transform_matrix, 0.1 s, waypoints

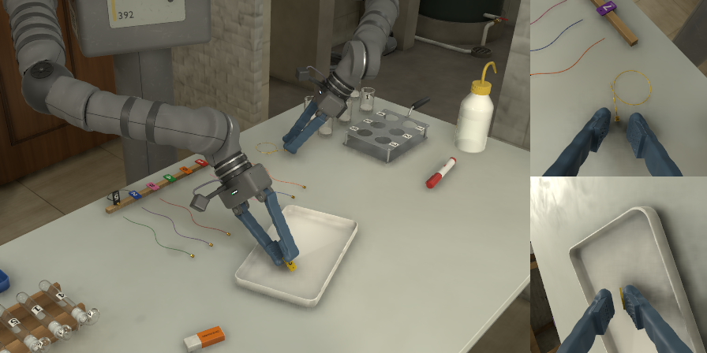R 759 72 31, 60 33 -73, -64 -35 -68, 12. L 371 257 21, -20 -54 -82, -94 34 0, 20. Camera 1590 -315 753, -79 33 -52, 37 93 2
right matrix: 0.483 -0.639 0.598 0.759 -0.875 -0.353 0.331 0.072 -0.001 -0.684 -0.730 0.031; gripper: 0.012
left matrix: -0.279 -0.940 -0.196 0.371 -0.770 0.341 -0.539 0.257 0.574 0.001 -0.819 0.021; gripper: 0.020

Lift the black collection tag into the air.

right matrix: 0.482 -0.637 0.601 0.748 -0.876 -0.352 0.330 0.065 0.002 -0.685 -0.728 0.055
left matrix: -0.274 -0.940 -0.203 0.373 -0.765 0.341 -0.546 0.263 0.582 0.006 -0.813 0.049; gripper: 0.035
